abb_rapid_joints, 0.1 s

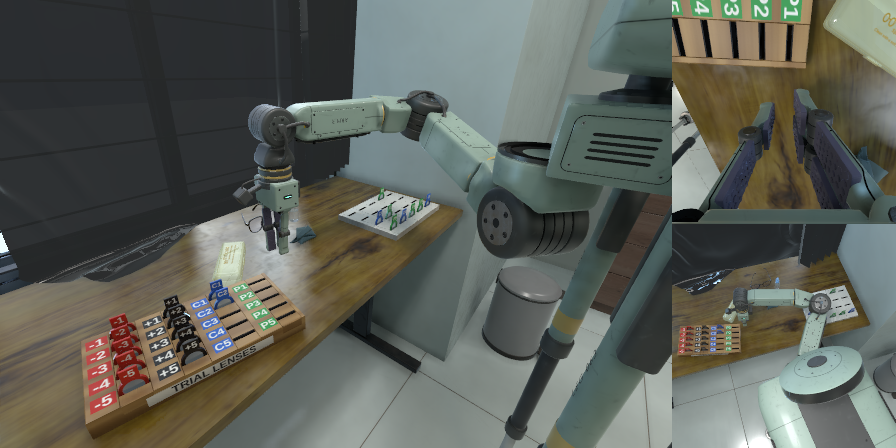R joints 46 107 -84 114 -73 88 -6, 656 97 111, 0 0 -100, 96 -29 0, 18. Torso joints 580. Base. Camera 237 523 451, 49 -75 -44, -83 -55 2
MoveAbsJ [46.5,106.8,-84.2,113.7,-72.5,88.2,-5.6], vmax, fine, tool0;
g_MoveTo 18.0;
Set_torso [580.4];
Set_base [0.0,0.0,0.0];

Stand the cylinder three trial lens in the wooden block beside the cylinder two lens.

MoveAbsJ [54.9,105.7,-82.7,116.3,-72.5,89.4,-13.0], vmax, fine, tool0;
